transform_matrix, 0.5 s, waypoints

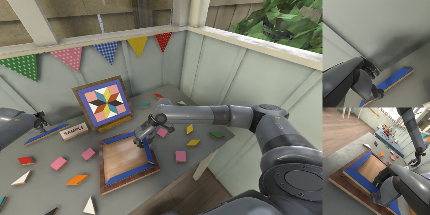R 457 -44 66, 0 0 -100, -9 100 0, 21, tips 17 28 123, 25 66 125, 6 65 124, -13 42 61. L 730 487 57, 0 0 -100, -93 -36 0, 39, tips 17 -19 124, 26 -75 125, 6 -75 125, -13 -40 66. Base. Camera 130 -25 622, 69 -22 -69, -30 -95 0
right matrix: -0.996 -0.088 0.000 0.457 -0.088 0.996 0.002 -0.044 0.000 0.002 -1.000 0.066; gripper: 0.021; thumb: 0.017 0.028 0.123; index: 0.025 0.066 0.125; middle: 0.006 0.065 0.124; ring: -0.013 0.042 0.061
left matrix: 0.358 -0.934 -0.002 0.730 -0.934 -0.358 -0.001 0.487 0.001 0.002 -1.000 0.057; gripper: 0.039; thumb: 0.017 -0.019 0.124; index: 0.026 -0.075 0.125; middle: 0.006 -0.075 0.125; ring: -0.013 -0.040 0.066
base: 0.000 0.000 0.000

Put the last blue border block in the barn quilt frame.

right matrix: -0.996 -0.088 0.000 0.457 -0.088 0.996 0.002 -0.044 -0.001 0.002 -1.000 0.066; gripper: 0.005; thumb: 0.018 0.033 0.123; index: 0.025 0.064 0.124; middle: 0.006 0.062 0.124
left matrix: 0.359 -0.933 0.002 0.731 -0.933 -0.359 0.003 0.487 -0.002 -0.003 -1.000 0.046; gripper: 0.040
